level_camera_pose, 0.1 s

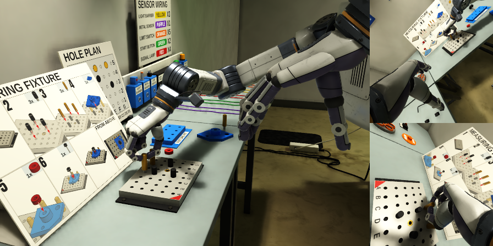R -105 363 759, -7 100 -3, -84 -8 -54, 3, tips 18 34 106, 19 58 108, 6 45 62, -10 43 56, -22 42 51. L 143 163 417, 0 100 0, 91 0 -42, 96, tips 15 12 123, 21 -106 124, 4 -106 125, -13 -107 122, -28 -104 102. Base. Camera 415, 0 33 94, 100 1 0
R474591440493600497416492446003t500500500i500500500m500500500r500500500l500500500 L536541354500600500591500458096t500500500i500500500m500500500r500500500l500500500 B500500500

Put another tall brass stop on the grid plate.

R474592440493600497416492446000t500504498i501495497m500499501
